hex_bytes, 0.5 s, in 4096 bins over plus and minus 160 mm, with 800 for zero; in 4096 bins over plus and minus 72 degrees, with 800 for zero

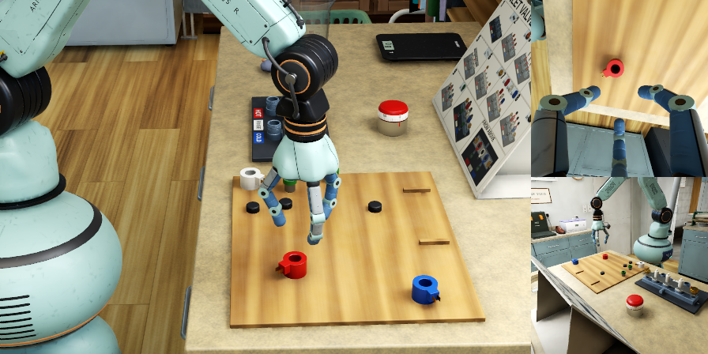R 49 712 1098, 1 100 0, 96 -1 -27, 62, tips 0 -39 146, 34 19 147, -34 19 147. Base. Camera 1697, -1 50 87, 100 2 0

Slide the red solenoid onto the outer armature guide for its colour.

87579E801809800402905800800800800800800800800800800800800
